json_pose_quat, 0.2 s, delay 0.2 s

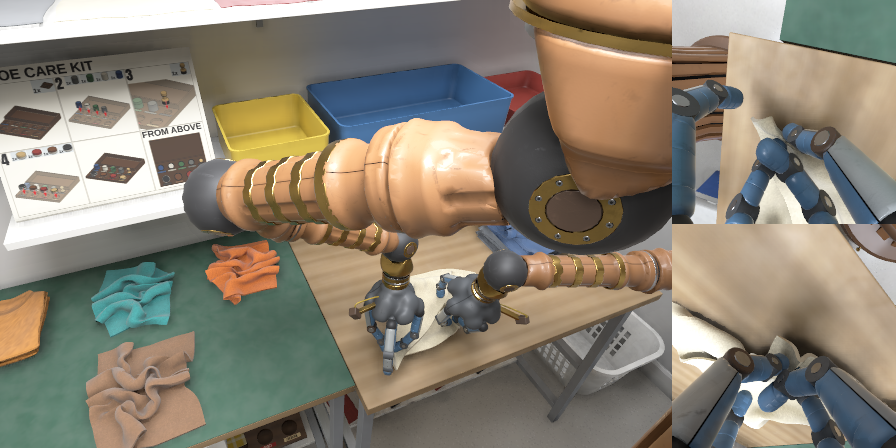R 435 -12 47, 34 0 -94, -1 100 0, 1, tips 0 -6 175, -21 0 142, 0 15 177, -72 0 179. L 418 171 46, -20 6 -98, 52 85 -5, 1, tips 0 12 182, 72 0 179, 0 -9 176, 21 0 143. Base. Camera -108 506 920, 73 -27 -64, -34 -94 1
{"right": {"position": [0.435, -0.012, 0.047], "rotation": [0.173, -0.004, 0.985, 0.001], "gripper": 0.001, "thumb": [0.000, -0.006, 0.175], "index": [-0.021, 0.000, 0.142], "middle": [0.000, 0.015, 0.177], "ring": [-0.072, 0.000, 0.179]}, "left": {"position": [0.418, 0.171, 0.046], "rotation": [0.108, -0.273, -0.956, -0.003], "gripper": 0.001, "thumb": [0.000, 0.012, 0.182], "index": [0.072, 0.000, 0.179], "middle": [0.000, -0.009, 0.176], "ring": [0.021, 0.000, 0.143]}, "base": [0.000, 0.000, 0.000]}

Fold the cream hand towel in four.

{"right": {"position": [0.435, -0.012, 0.079], "rotation": [0.172, -0.004, 0.985, 0.000], "gripper": 0.000, "thumb": [0.000, 0.005, 0.169], "index": [-0.020, 0.000, 0.142], "middle": [0.000, 0.002, 0.170]}, "left": {"position": [0.418, 0.171, 0.079], "rotation": [0.110, -0.273, -0.956, -0.003], "gripper": 0.000, "thumb": [0.000, -0.003, 0.174], "middle": [0.000, 0.003, 0.169]}}
